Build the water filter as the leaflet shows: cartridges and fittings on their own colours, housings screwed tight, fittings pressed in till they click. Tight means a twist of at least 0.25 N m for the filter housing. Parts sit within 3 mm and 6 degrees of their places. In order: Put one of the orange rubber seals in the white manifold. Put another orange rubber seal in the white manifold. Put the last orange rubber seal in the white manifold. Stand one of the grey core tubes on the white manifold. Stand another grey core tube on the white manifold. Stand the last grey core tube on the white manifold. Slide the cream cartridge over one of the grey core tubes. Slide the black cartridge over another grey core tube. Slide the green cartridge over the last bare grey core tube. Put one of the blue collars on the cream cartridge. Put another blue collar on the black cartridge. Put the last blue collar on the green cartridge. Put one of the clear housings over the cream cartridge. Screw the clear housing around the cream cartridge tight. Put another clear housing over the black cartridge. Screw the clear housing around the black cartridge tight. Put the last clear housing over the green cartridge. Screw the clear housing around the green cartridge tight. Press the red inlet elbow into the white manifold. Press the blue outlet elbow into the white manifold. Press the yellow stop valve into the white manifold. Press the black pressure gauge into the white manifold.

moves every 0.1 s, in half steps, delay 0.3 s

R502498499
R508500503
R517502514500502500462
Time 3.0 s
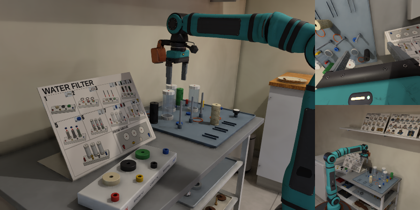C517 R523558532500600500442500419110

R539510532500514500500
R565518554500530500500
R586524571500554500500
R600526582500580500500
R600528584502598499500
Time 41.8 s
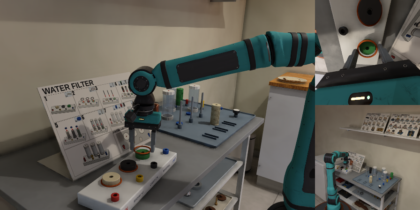C517 R492601456500600500402500519058

R502504499
R502508499
R502512499
R503510501
R504512500
R504512500
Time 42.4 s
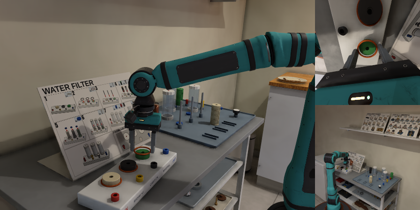C517 R492602456500600500402500519058

R502516499
R502516499
R502512499
hold
hold
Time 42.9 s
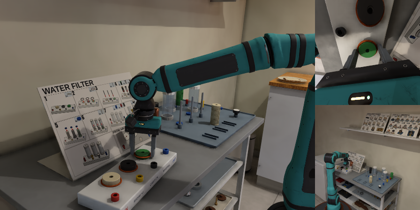C517 R492606456500600500402500519058

R503500501500500500514
hold
hold
hold
R502496499
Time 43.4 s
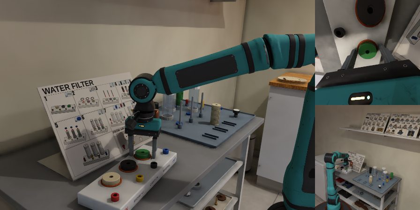C517 R492607456500600500402500518072

R502486499
R503472503
R509454515
R518442534500500500460
R533442566500502500460
R546448595500506500470
R557456619500510500500
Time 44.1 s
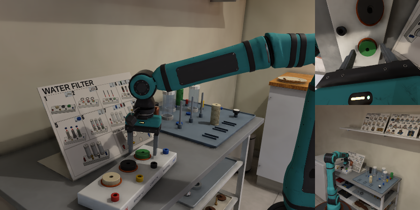C517 R492603457500600500402500519072

R562460628500514500500
R563462632502518499500
R563464632502522499500
R564464633502524499500
R564464633502524499500
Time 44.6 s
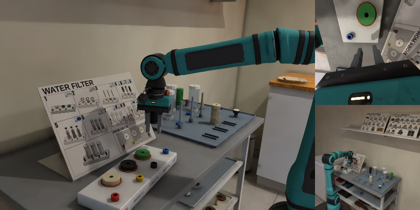C517 R502592478500600500403500524030

R564462633502522499500
R564462633502522499500
R564464633502518499500
R563466632502516499500
R558472621502512499500
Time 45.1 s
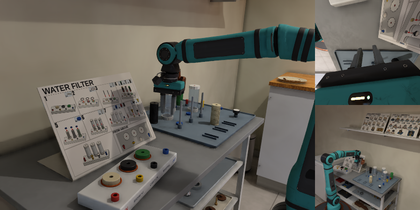C517 R515584508500600499409500540030

R551482606
R537496575
R524506546
R512508521
R505504506
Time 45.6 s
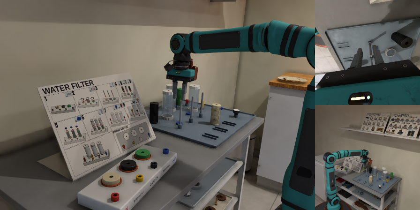C517 R528577537499600499414500551030

hold
hold
hold
hold
hold
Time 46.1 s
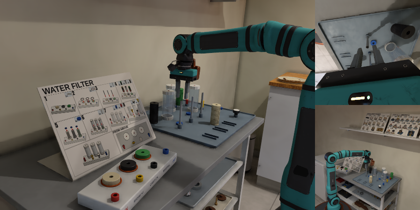C517 R531578543500600500414500551030

R500498496
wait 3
R499508498
R502522499
R502544499
R502556499
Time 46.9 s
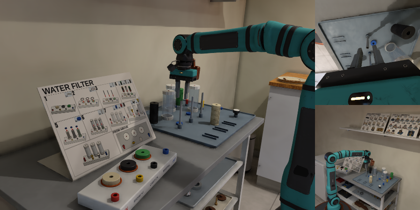C517 R531578543500600500414500551030

R502550499
R502534499
R502516499
hold
hold
